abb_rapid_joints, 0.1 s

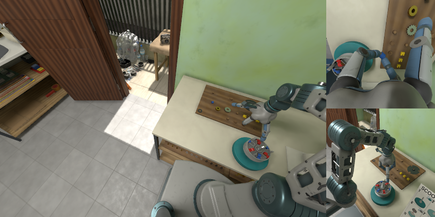R joints 60 -64 11 118 -6 47 48, 490 -93 937, 7 8 -99, 77 -63 1, 10, tips 0 -13 157, 115 0 146, 0 16 157, -108 0 150. Torso joints 583. Base. Camera 5 192 1543, 51 23 -83, 41 -91 0
MoveAbsJ [60.4,-64.4,10.6,117.8,-6.0,46.9,47.8], vmax, fine, tool0;
g_MoveTo 9.9;
Set_thumb [0.0,-13.3,157.5];
Set_index [115.0,0.0,145.9];
Set_middle [0.0,15.5,157.1];
Set_ring [-107.5,0.0,150.0];
Set_torso [583.2];
Set_base [0.0,0.0,0.0];

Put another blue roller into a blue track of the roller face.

MoveAbsJ [67.3,-65.6,2.2,124.1,-9.3,49.7,39.0], vmax, fine, tool0;
g_MoveTo 0.0;
Set_thumb [0.0,-9.6,155.6];
Set_index [115.3,0.0,146.1];
Set_middle [0.0,9.3,154.1];
Set_ring [-107.2,0.0,150.2];
